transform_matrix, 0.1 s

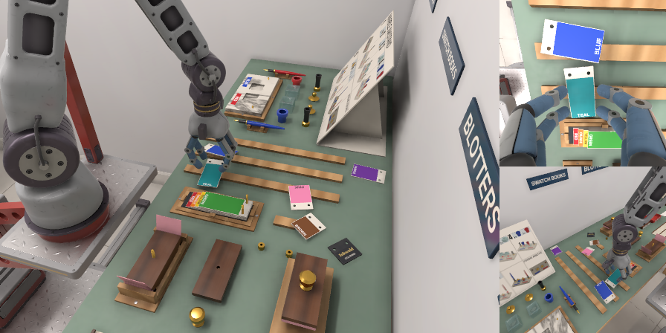R 543 238 898, 1 0 -100, 100 5 1, 43, tips 18 -30 146, 18 29 147, -18 29 146, -18 -29 147. Base. Camera 845 -433 1498, -22 73 -65, 96 29 0
matrix: -0.050 0.999 0.013 0.543 0.999 0.050 0.004 0.238 0.003 0.013 -1.000 0.898; gripper: 0.043; thumb: 0.018 -0.030 0.146; index: 0.018 0.029 0.147; middle: -0.018 0.029 0.146; ring: -0.018 -0.029 0.147
base: 0.000 0.000 0.000

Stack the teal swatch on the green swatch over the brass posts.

matrix: -0.103 0.995 0.002 0.540 0.995 0.103 0.010 0.242 0.010 0.003 -1.000 0.895; index: 0.018 0.030 0.147; middle: -0.018 0.030 0.146; ring: -0.018 -0.029 0.146
